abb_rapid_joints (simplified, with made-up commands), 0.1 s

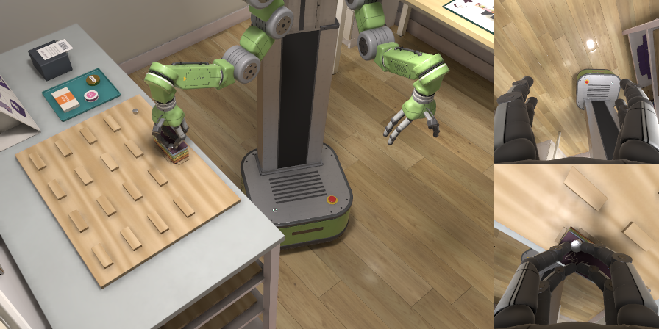R joints 60 -27 65 79 109 160 166, 251 -497 87, 0 0 -100, -45 -89 0, 12, tips 18 -15 146, 18 14 145, -18 7 144, -18 -8 144. L joints 7 -36 71 82 74 -164 157, 394 235 98, 0 0 -100, 0 -100 0, 126, tips 18 74 147, 18 -74 147, -18 -74 147, -18 74 147. Torso joints 704. Base. Camera 1410 -466 1285, -64 11 -76, 20 98 -2
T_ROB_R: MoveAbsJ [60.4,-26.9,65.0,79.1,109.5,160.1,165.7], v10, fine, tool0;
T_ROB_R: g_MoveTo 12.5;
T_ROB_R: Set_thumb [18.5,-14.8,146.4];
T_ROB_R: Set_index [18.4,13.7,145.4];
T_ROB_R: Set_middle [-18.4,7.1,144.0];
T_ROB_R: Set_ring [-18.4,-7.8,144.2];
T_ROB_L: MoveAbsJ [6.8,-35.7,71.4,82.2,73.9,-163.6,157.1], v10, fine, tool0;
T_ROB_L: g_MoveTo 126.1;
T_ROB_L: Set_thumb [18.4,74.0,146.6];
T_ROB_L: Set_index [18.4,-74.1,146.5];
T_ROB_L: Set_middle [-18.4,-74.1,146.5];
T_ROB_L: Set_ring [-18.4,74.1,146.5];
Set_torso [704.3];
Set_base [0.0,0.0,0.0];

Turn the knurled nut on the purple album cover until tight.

T_ROB_R: MoveAbsJ [60.4,-26.9,65.1,79.0,109.4,160.1,165.6], v10, fine, tool0;
T_ROB_R: g_MoveTo 0.3;
T_ROB_R: Set_thumb [18.4,-10.3,144.9];
T_ROB_R: Set_index [16.9,9.2,143.9];
T_ROB_R: Set_middle [-18.4,6.3,143.9];
T_ROB_R: Set_ring [-18.4,-6.8,143.5];
